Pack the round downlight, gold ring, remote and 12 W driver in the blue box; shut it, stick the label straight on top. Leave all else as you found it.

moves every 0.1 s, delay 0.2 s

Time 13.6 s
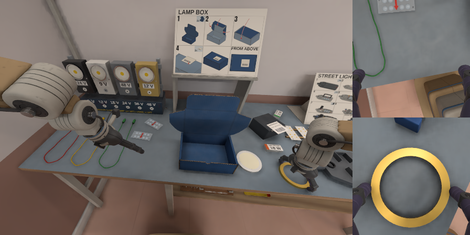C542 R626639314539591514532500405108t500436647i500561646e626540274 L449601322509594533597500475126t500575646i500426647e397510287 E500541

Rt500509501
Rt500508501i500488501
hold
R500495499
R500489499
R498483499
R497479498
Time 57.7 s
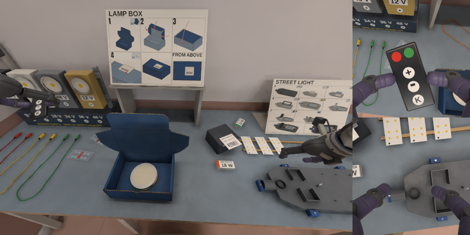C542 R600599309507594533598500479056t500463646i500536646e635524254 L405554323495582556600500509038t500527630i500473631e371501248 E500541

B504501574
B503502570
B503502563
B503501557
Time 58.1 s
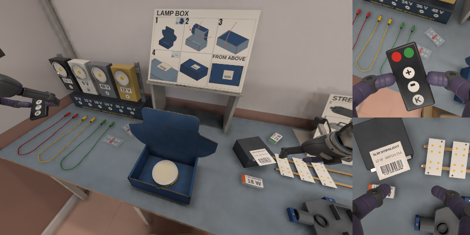C542 R600599309507594533598500479056t500463646i500536646e636524250 L405554323494582556600500509038t500527630i500473631e372501251 E500541

B503500551
B502500541
B502501533
B502501525
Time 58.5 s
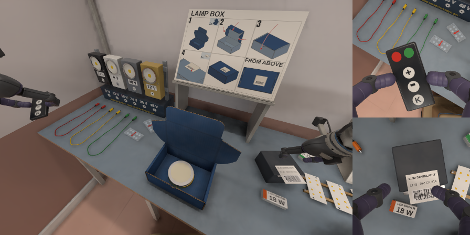C542 R600599309507594533598500479056t500463646i500536646e635524254 L405554323495582556600500509038t500527630i500473631e371501248 E500541

B501500515
B500500507
hold
hold
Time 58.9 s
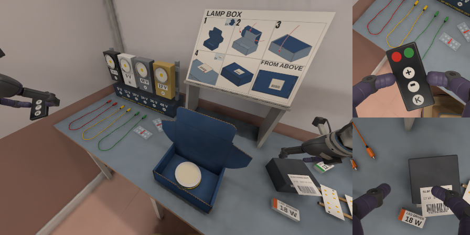C542 R600599309507594533598500479056t500463646i500536646e635524254 L405554323495582556600500509038t500527630i500473631e371500248 E500541

hold
hold
R511502501500505500500
R524506503499512500500
R539510506499519499500
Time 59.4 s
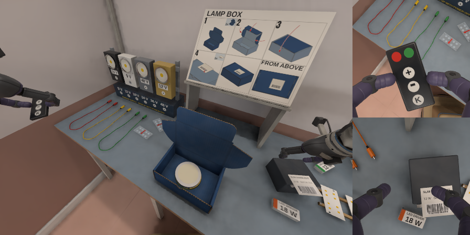C542 R600599309508594533598500478056t500463646i500536646e636525254 L405554323494582556600500509038t500527630i500473631e371500248 E500541

R549513509500524499500
R555515510500527499500
R557516510501528498500
R557516510502528497500e498504507
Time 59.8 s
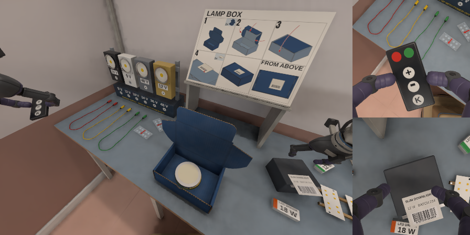C542 R615604312515594529589499455056t500463646i500536646e637528252 L405554323494582556600500509038t500527630i500473631e371500248 E500541

R557516510503528496500e496501511
R556515510504527495500
R553514510504526495500
R543511508504521496500
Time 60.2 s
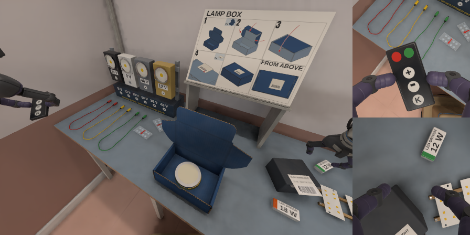C542 R640612316528594521563498423056t500463646i500536646e636531254 L405554323494582556600500509038t500527630i500473631e371500248 E500541

R530507506504515496500
R516502503503508497500e497506508
Re499504504
hold
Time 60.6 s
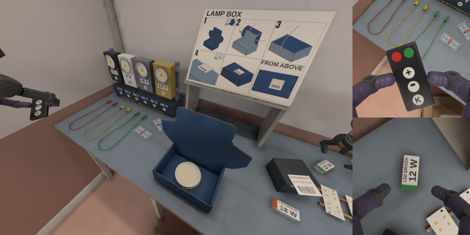C542 R660617320539591514535499406056t500463646i500536646e634533261 L405554323494582556600500509038t500527630i500473631e371501248 E500541

hold
hold
hold
R499499500
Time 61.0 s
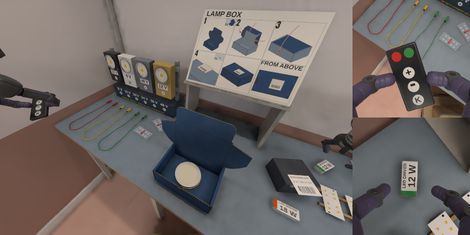C542 R661617320540590515534500406056t500463646i500536646e634534261 L405554323494582556600500509038t500527630i500473631e371501248 E500541

R498499500
R498498499
hold
hold
hold
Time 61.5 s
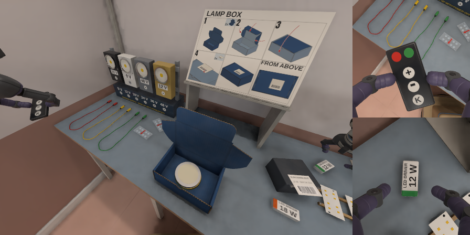C542 R660617320540590515535500406056t500463646i500536646e634534261 L405554323494582556600500509038t500527630i500473631e371501248 E500541

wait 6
L498499498
L497500497
hold
hold
hold
R502507500
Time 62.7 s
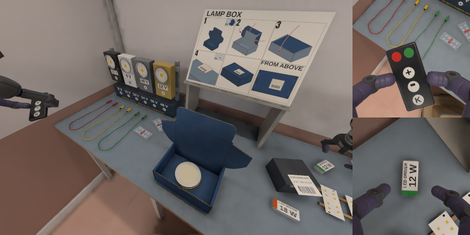C542 R660617320540590515535500406056t500463646i500536646e634534261 L405555323494582556600500509038t500527630i500473631e370501247 E500541

R504516502t500501500i500499500
R505523503t500504500i500494500e497515510
R506528503500501500500t500501500i500500501e496519509
R506526501i500500501e496517507 L499498499
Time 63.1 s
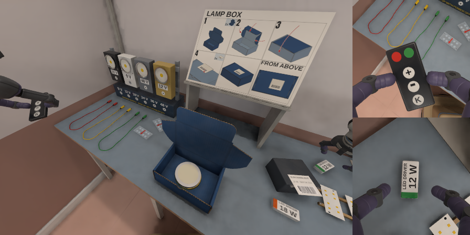C542 R661621321540591514534500406056t500463646i500536646e633535262 L405555323494582556600500509038t500527630i500473631e370501247 E500541

R504523501i500502500
R502519501
R502516500
R501509499
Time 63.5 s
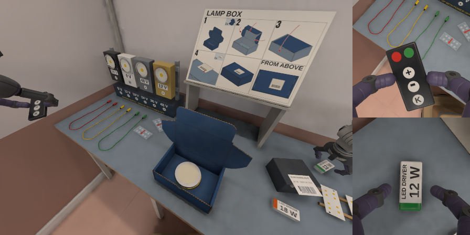C542 R664634322540591514534499406054t500464646i500535647e631543266 L405554323494582556600500509038t500527630i500473631e370501247 E500541

hold
hold
hold
hold
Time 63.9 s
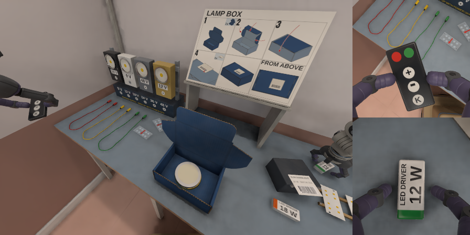C542 R665638322540591514534500406054t500464646i500535646e630545267 L405554323494582556600500509038t500527630i500473631e370501247 E500541

Rt500506500i500494500
Rt500512500i500488500
Rt500512500i500488500
Rt500511500i500488500
Rt500503499i500495499
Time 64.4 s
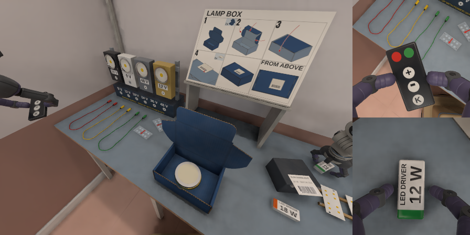C542 R665638322540591514534500406045t500469646i500531647e631545267 L405554323494582556600500509038t500527630i500473631e370501247 E500541

Rt500507497i500489496
Rt500512495i500482493
Rt500513496i500482494
Rt500513496i500481494
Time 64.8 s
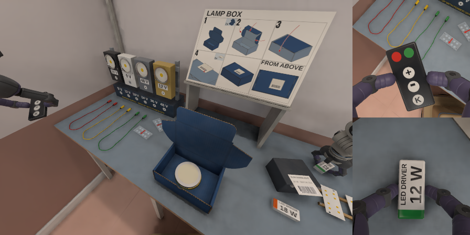C542 R665638322540591514534500406032t500475646i500524647e631545267 L405554323494582556600500509038t500527630i500473631e370501247 E500541

Rt500513496
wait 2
R499492499
R499486499
R499483499
R497481498
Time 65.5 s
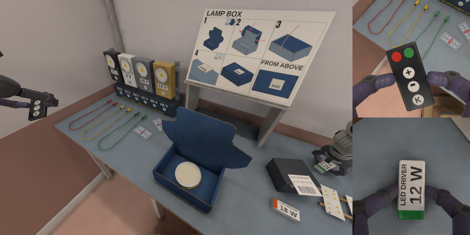C542 R665636323540591514534500406030t500476645i500523646e631544267 L405554323494582556600500509038t500527630i500473631e370501247 E500541

R493473497
R487464495500499500500
R475459493499493501500
R463461490497487502500
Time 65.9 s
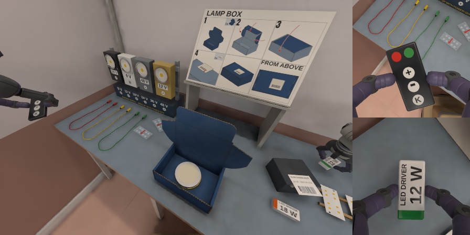C542 R663626322540590514534500406030t500476645i500523646e632540264 L405554323494582556600500510038t500527630i500473631e370501247 E500541

R452470488496481503500
R446478488496476504500
R444482488496473504500e502490492
R444483488496473503500e501487495
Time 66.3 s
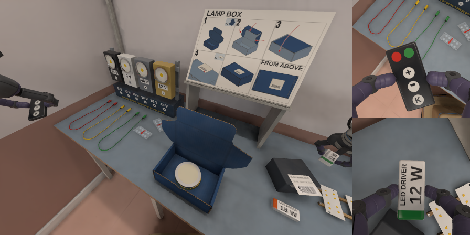C542 R645612318533592520554499416030t500476645i500523646e636535256 L405554323494582556600500510038t500527630i500473631e370501247 E500541

R443483487497472503500e498486499
R444484487498473502500e498488501
R445484487499474502500e497488503
R447485488500474502500e495486505
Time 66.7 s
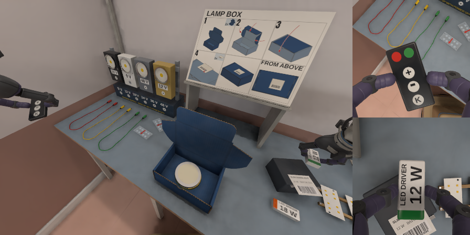C542 R618604313519594529586498449030t500476645i500523646e637529253 L405554323494582556600500510038t500527630i500473631e371501247 E500541

R456487490500478502500e494486506
R469491493500485501500e495488506
R484495496500492501500
R494498497
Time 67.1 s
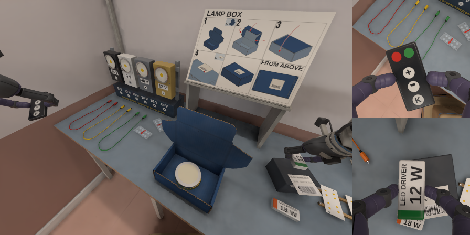C542 R600600310509594534597499477030t500476645i500523646e635524255 L405554323494582556600500510038t500527630i500473631e371501248 E500541

hold
hold
hold
B498504493
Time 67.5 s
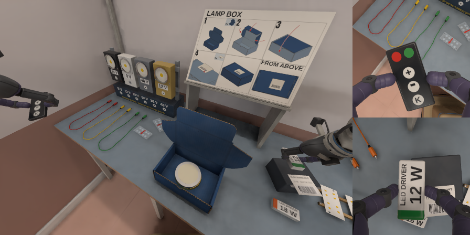C542 R598599309507594534598500480030t500476645i500523646e635523255 L405554323494582556600500509038t500527630i500473631e371501247 E500541

L500499499 B494511480
B489519467
B486527454
B483533443
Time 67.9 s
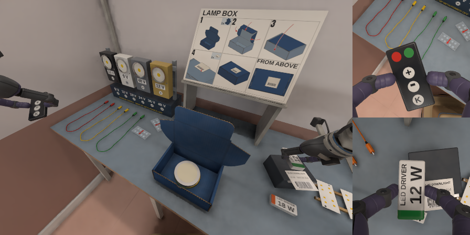C542 R598600309507594534598500480030t500476645i500523646e634523257 L405554323494583556600501510038t500527630i500473631e370501246 E500541

B481538433
B480541429
B479542428
R500499500 B478543425
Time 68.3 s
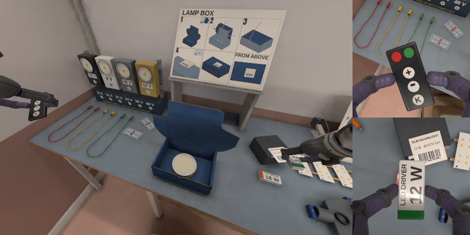C541 R598599309507594534598500480030t500476645i500523646e636523260 L405554323494582556600500510038t500527630i500473631e372501246 E500541

B480541430
B482536437
B484530447
B487524458
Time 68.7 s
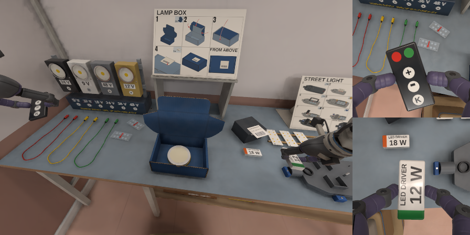C541 R599599309507594534598500480030t500476645i500523646e636523260 L405554323494582556600500510038t500527630i500473631e372501246 E500541

B491517471
B496508485
hold
hold
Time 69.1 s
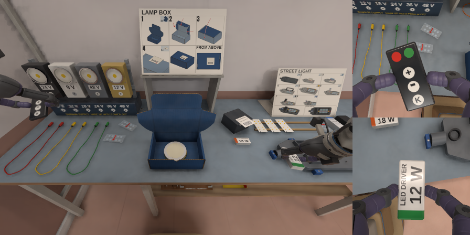C541 R599599309507594534598500480030t500476645i500523646e635523256 L405555323495582556600500510038t500527630i500473631e372501248 E500541

hold
hold
hold
hold
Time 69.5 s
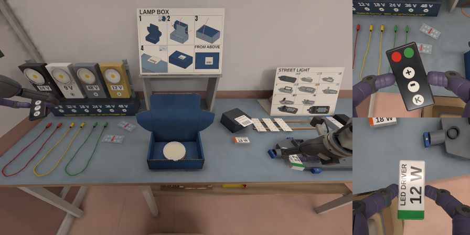C542 R598599309507594534598500480030t500476645i500523646e634523255 L405554323494582556600500509038t500527630i500473631e370501247 E500541

hold
hold
hold
L510506500499503500500
L523513502498506501500
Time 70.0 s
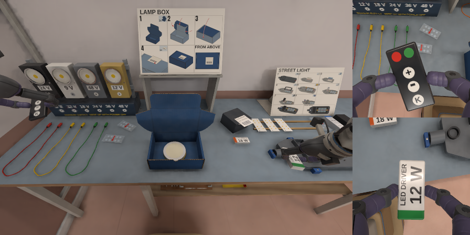C542 R599599309507594534598500480030t500476645i500523646e635523255 L405555323494582556600500509038t500527630i500473631e371501247 E500541

L536521505496508502500
L544527506495511502500i500506498
L550531507495513502500i500507497
L550531507495513501500t500496499i500508497e532494537
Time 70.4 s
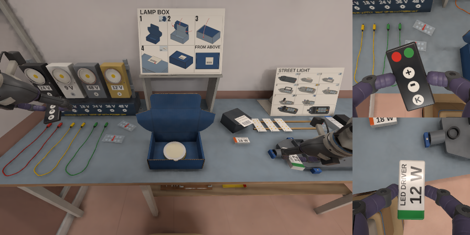C541 R599599309507594534598500480030t500476645i500523646e635523255 L417562325497585553600503500038t500527630i500473631e378498258 E500541

L551531507495513501500
L550530506496513501500t500495499i500509497
L552532506496514500500t500494498
L550531507496514500500
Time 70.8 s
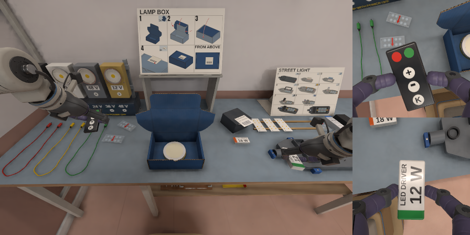C542 R598599309507594534598500480030t500476645i500523646e634523255 L435574328503588547599505484038t500527630i500473631e389496270 E500541

L549531508496514500500
L551531507496514499500e540518529
L550531507497513499500
L550531507497514499500
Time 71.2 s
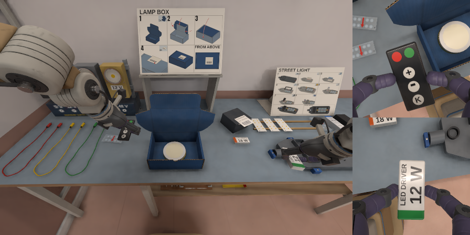C542 R598599309507594534598500480030t500476645i500523646e634523255 L461591331511592538592505461038t500527631i500473631e410503288 E500541

L549531508497514499500
L546529508498513499500
L538523506499511499500
L527516504500508498500
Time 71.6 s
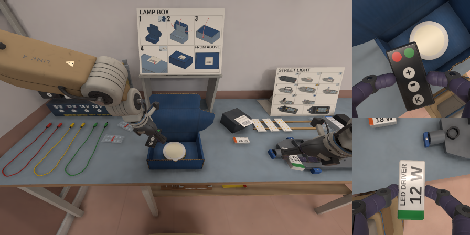C542 R598600309507594534598500480030t500476645i500523646e634523255 L480603334517594530584502446038t500527631i500473631e423511295 E500541

L514508502500504498500
hold
Lt500495498i500508497
Lt500497499i500506498
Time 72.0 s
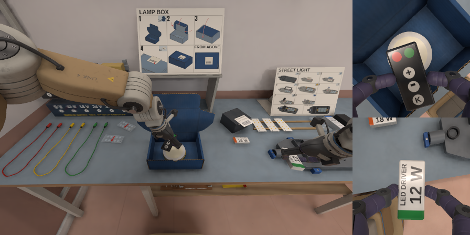C542 R598600309507594534598500480030t500476645i500523646e634523255 L493611336522594526577500436038t500527631i500473631e433518298 E500541

Li500505498
hold
L499498500
hold
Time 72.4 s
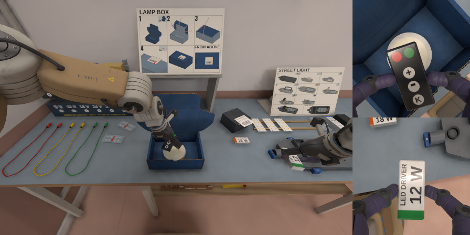C542 R598600309507594534598500480030t500476645i500523646e634523255 L493611336522594526577500436038t500527631i500473631e433518298 E500541

hold
L499499499
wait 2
L499508506
L499519513
L499532513
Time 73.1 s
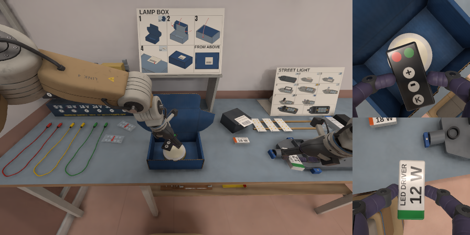C542 R598600309507594534598500480030t500476645i500523646e634523255 L493611337522594526577500436038t500527631i500473631e433520298 E500541

L499540508t500496499i500506498
L499535503501500500500i500507498
L499527499t500495498i500508497
L499521498i500509497
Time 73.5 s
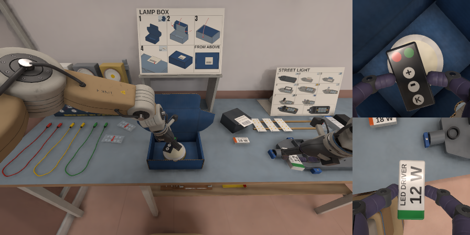C542 R598600309507594534598500480030t500476645i500523646e634523255 L493624341522594525577499436038t500527631i500473631e436529300 E500541

L498516499t500496499i500506498
L498508499t500497499i500505499
L499501499
hold
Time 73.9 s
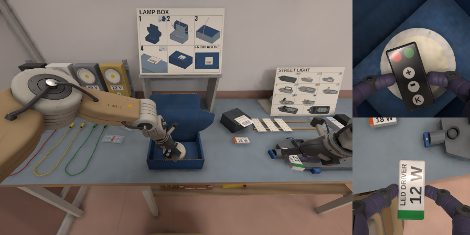C542 R598600309507594534598500480030t500476645i500523646e634523255 L493635342522594526577500436038t500527630i500473631e438536301 E500541

hold
hold
L499499499t500498499i500504498
Lt500499500i500501500
Lt500501500i500499500
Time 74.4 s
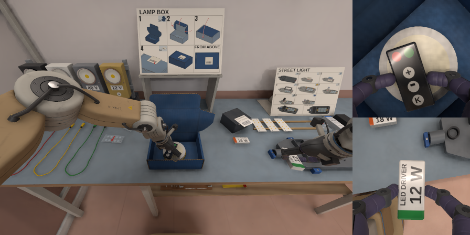C542 R598600309507594534598500480030t500476645i500523646e634523255 L493635342522594526577500436038t500527630i500472631e438537301 E500541

Lt500503500i500497500
Lt500505501i500496500
Lt500504500
hold
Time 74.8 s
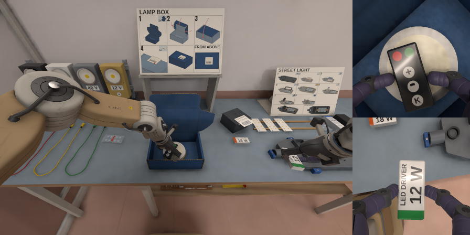C542 R598600309507594534598500480030t500476645i500523646e634523255 L493636342522594526577500436042t500529631i500471631e438537301 E500541

Lt500501499i500499499
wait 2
R486499502500496500500 L499486499
R471500506499492500500 L498471499
R456501509499487500500 L496456498
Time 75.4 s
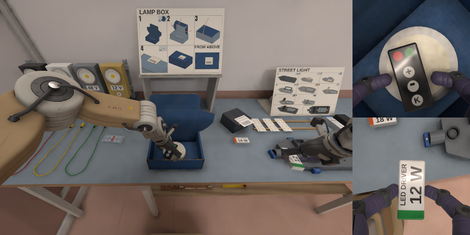C542 R598600309507594534598500480030t500476645i500523646e634523255 L493635341522594526577500436048t500533630i500468631e438537301 E500541

R445502512499483501500 L492448496500499500500t500500501i500501500
R439503514499481501500e466488540 L482445491499495500500t500498500i500504499
R439503513500482501500 L470451485499491501500t500496500i500505500e474460488
R439502513500482502500 L461455481499489501500
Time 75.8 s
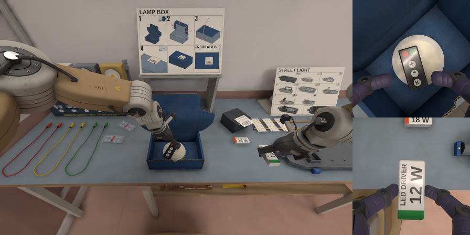C542 R574601315499595532600500505030t500476645i500523646e620517273 L489613340522594527579500438047t500532631i500469630e431520298 E500541

R438502513500481502500 L457460479499487501500i500504501
R439502514501481502500 L455471478499487500500t500498499i500501500
R438503514502481502500 L452481477499486500500t500496499i500504499
R438503514503481502500e458506522 L451494476499486501500t500495500i500505500
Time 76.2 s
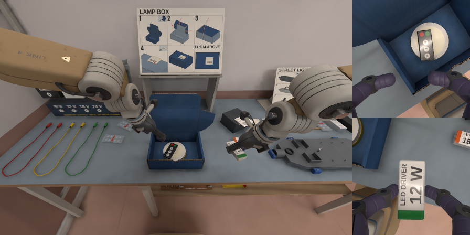C542 R552603320490595530596501528030t500476645i500523646e608515284 L475598333517594530587500451039t500529630i500473631e420509293 E500541

R438503515503481502500e458507519 L453505477499486501500
R440502515503482502500e459507515 L462509482500489500500t500497500i500504500
R441502514503482503500e459509512 L474509486500492500500t500498500i500503500
R441503514504481503500e457512510 L486506491t500497500
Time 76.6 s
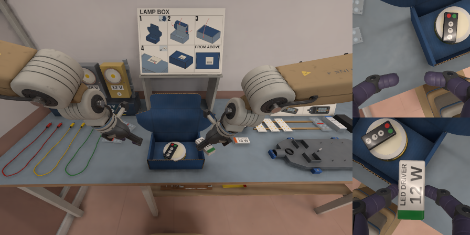C542 R522605328479593528583502556030t500476645i500523646e585518295 L453597323511594533596499471029t500524630i500478630e401505286 E500541

R445502514505483503500e461510506 Lt500501500
R455502512504486502500 Lt500499499i500505499
R467500508503489502500 L501498499i500501500
R484499504 Lt500497499i500504498
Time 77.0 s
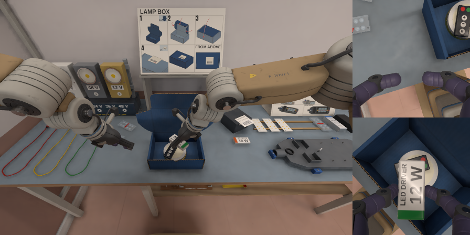C542 R500607333470592526568501574030t500476645i500523646e571521298 L449599321509594533597500474026t500523630i500480630e398506285 E500541

R497499501502498501500 Lt500499501i500498501
R502498500 Lt500499501
hold
R501498500
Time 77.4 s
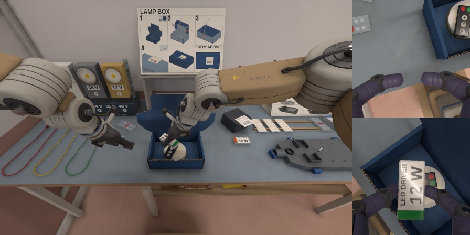C542 R493607335467591526562500579030t500476645i500523646e564523298 L449599321509594533597500474022t500521630i500482630e399506285 E500541

hold
hold
L502499498
hold
L502498499
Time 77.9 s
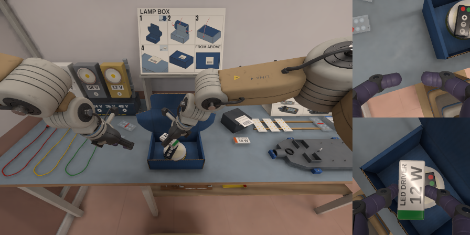C542 R493607335467591526562500579030t500476645i500523646e564523298 L449599321509594533597500474024t500521630i500480631e398506285 E500541

hold
hold
R501507506
R501518512
R501529512 L501499499
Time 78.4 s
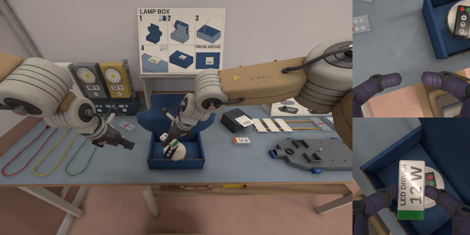C542 R493607335467591526562500579030t500476645i500523646e564523298 L450599321509594533597500474024t500521630i500480631e399506285 E500541

R501536508
R501532503
R501524500
R501518498
